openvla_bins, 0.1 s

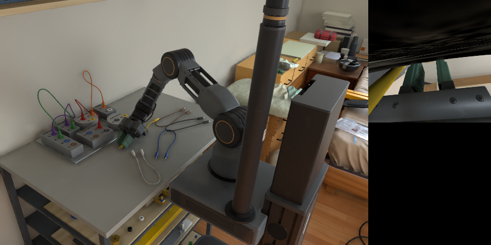R -261 85 1321, -47 82 -34, 84 30 -44, 23. Base. Camera 772, 4 -86 -50

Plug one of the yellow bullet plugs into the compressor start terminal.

128 128 128 128 128 128 0 128 128 128
